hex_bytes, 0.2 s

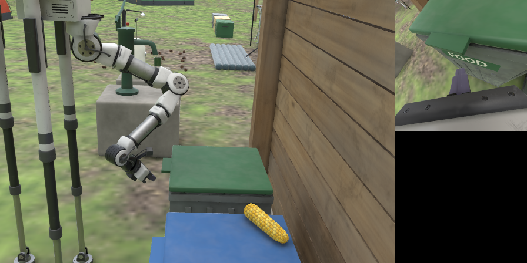R -144 775 1455, 50 66 55, 60 19 -78, 0. Camera 1386, 2 37 93, 100 -4 0

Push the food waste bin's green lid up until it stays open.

78D7C1861800800800FFF
